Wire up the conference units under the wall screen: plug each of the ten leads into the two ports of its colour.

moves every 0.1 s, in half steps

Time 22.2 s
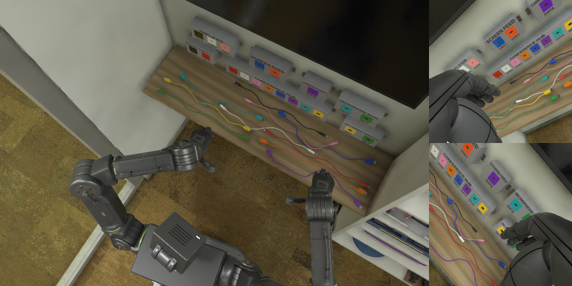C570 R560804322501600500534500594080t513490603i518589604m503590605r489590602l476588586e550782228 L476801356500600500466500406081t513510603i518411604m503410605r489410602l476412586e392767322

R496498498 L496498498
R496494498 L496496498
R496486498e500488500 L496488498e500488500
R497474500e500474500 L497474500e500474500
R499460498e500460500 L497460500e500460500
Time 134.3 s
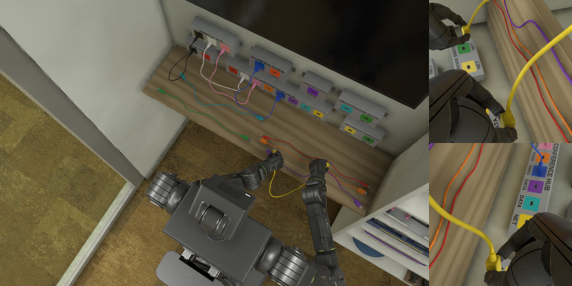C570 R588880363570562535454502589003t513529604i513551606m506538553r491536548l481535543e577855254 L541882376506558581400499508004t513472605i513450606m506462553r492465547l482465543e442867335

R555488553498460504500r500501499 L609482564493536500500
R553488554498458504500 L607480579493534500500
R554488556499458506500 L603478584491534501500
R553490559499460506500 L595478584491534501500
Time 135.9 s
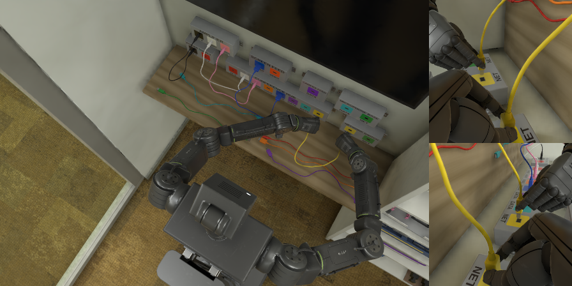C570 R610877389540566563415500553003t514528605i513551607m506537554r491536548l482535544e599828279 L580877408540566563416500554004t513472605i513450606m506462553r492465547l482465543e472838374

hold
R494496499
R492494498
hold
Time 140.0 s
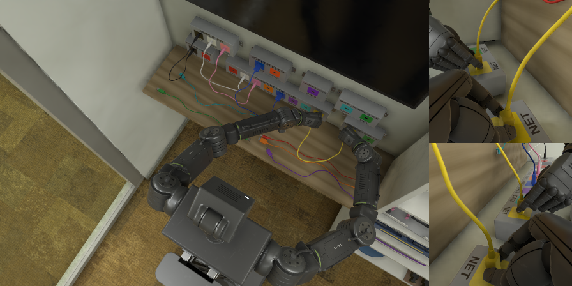C570 R613877395538569561414502550002t515530604i514550606m506538553r492536547l482535543e595828291 L582877414539565565415497553002t514469604i513449606m506462553r491464547l482465543e479833374

R500502500 L498502504
R500500496 L496500498
R497498495500500500500t500519493i503479492 L495500496t501482493i504521492
R497498495500498500500t501503499i501496499 L495500496500498500500t500497499i500504499
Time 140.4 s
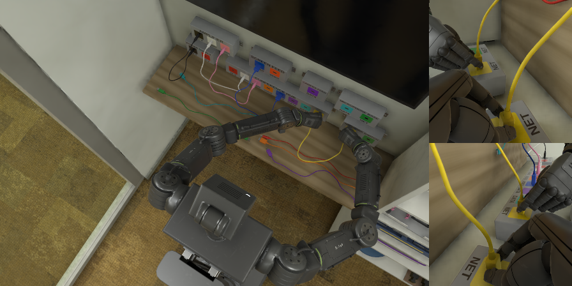C570 R613877395538569561414502551002t514529604i514551607m506538553r492536547l482535543e596828289 L582877414538565565415497553003t513470604i513448606m506462553r491464547l482465543e478834374

R497498495t501499500i500501500 L495500496t500501500i500499500
Rt501499500i499501500 Lt501501500i500499500
R497496495502502499500t500498500i499501500 L494496494500498500500t501502500i500499500
R493488488503506498500i500501499 L488486489499498498500t501502500i500498500
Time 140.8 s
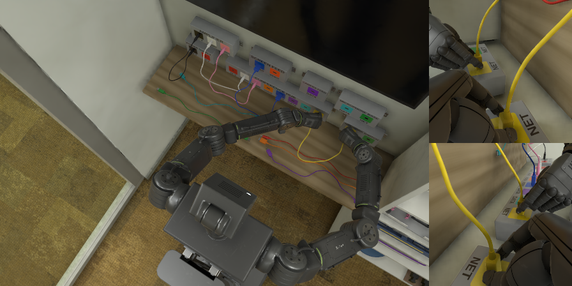C570 R613877394538569562414502551006t514527604i513554607m506538553r492536547l482535543e596828288 L582877413538565566415497552006t513473604i512446607m506462553r491464547l482465543e477835374

R488480474508510497500t500494500i500505499m500499502r500499502l500500501 L474476478501496497500t501506500i500495499m500501502r500500501l500501502
R486472452512514497500t499495500i499505498m500499503l501498503e530484431 L452472464505492492500t500505500m500501503r500501503l500501503
R486472429517518494500i499503498m500498506r500498505l500498504 L425474453511488491500t499503500i500498499m500501506r501503504l501502503
R489480403520520490500t499499500m500499506r500499504l500499502 L398482444519482488500t499501500i500501499r500501505l501501504
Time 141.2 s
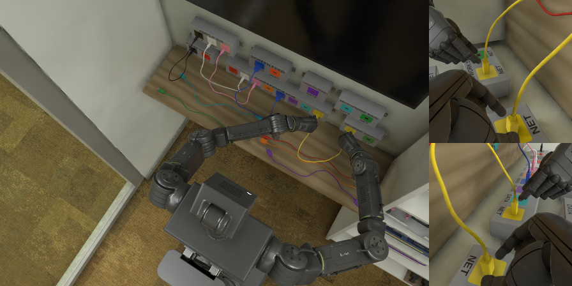C570 R612873386546563563419501558012t514522604i512559605m506536558r492535551l482533546e601826277 L574873407537562569412499548012t513477604i513442606m506463557r492466550l482467546e467841374

R487490390520520487500i500498500m499500505r500500503l500500502e513494378 L383490441520480487500i500502500m500500505l500500503
R479498388519518488500i500498501m499500503r500500503e485530375 L379498439521476489500m500501503r500501503l500500503
R467500398516520488500r500500502e453570381 L381504438518474491500m499500503r500500502
R451504411511528488500m500500502l500500501e418604393 L380508434514470496500r500500502
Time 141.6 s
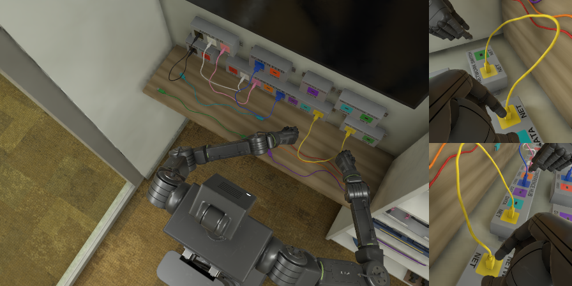C570 R608872367557553563426500567012t513522604i512557605m505536561r492534554l482533548e600829255 L553872397530551581406500535012t513477604i513443606m505464562r492466554l482467549e447855363

R442506416508538490500r500500501l500500501 L379508432511466498500l501500501
R437506419506546491500i500499500l500500501 L380510434508464497500r500500501
R436508420505548492500l500500501 L386512442506462498500t500502500i500499499
R434510426503548493500r500499501l501500501 L396516462502460499500
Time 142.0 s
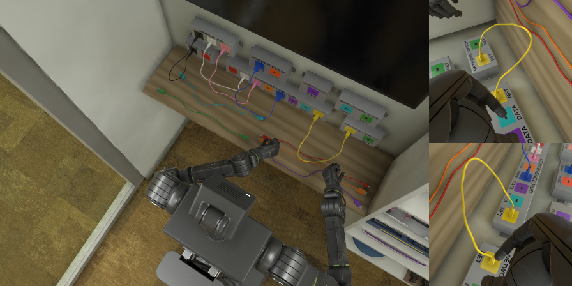C570 R597873354573547550444499583011t513522604i513557606m505536563r492534555l482533549e580849240 L532874387513548587401500515013t513478604i513443605m505463562r492466555l482467550e433863345

R433514436501548497500t499499500i500501500 L406518481497456499500i500499500
R432520453499546503500l501500501 L413520498493454500500
R431524470497546507500l500500501 L418522505491452501500
R430528483495546510500t500499500 L418522509490452499500
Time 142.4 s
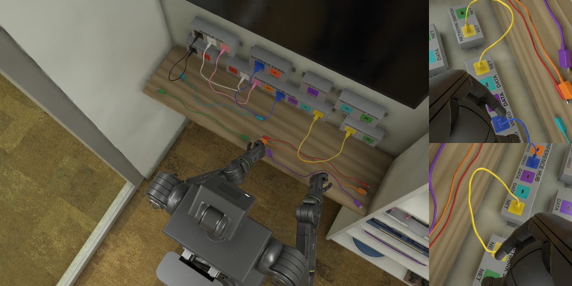C570 R586876345582549529467499595013t512521604i513558606m505536563r492534556l482533550e552862238 L517877386490551585401501488014t513479604i513442605m505463562r492466555l482467550e427866331

R429528488496544512500e354532542 L418524509490450499500
R428528491496542512500e385518539 L418524509490450499500
R432524493496540512500e421508533 L424522507493454500500
R445520495496534509500e453504527 L438518506493462500500
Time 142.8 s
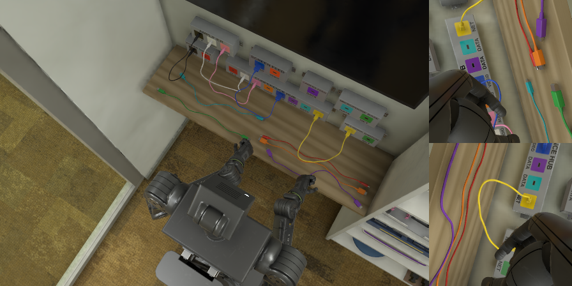C570 R574881343583555507492499600013t512521604i513558606m505536563r492534556l482533550e531866244 L502881388468556576408501461014t513479604i513442605m505463562r492466555l482467550e426866321

R460514497497524507500e477502519 L454514503496472500500
R479508497499514503500e492502510 L473508503
L490504499498492501500
L497500499
